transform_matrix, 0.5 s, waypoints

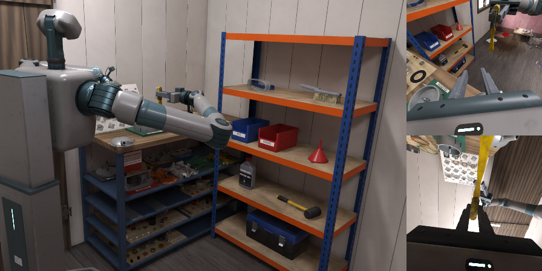R 605 -79 1174, 18 98 -3, -98 18 0, 21. L 629 135 1096, 26 -78 -57, -93 -36 7, 40. Base. Camera -822 -1152 1470, 84 47 -28, 50 -86 4
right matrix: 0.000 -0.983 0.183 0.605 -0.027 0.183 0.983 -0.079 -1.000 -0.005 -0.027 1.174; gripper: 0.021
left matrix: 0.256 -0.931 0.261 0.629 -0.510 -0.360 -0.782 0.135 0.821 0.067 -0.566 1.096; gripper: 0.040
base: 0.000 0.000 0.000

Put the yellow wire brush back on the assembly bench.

right matrix: -0.001 -0.982 0.191 0.605 0.004 0.191 0.982 -0.085 -1.000 0.001 0.004 1.178; gripper: 0.000
left matrix: 0.037 -0.998 -0.050 0.632 -0.329 0.035 -0.944 0.045 0.943 0.051 -0.327 1.112
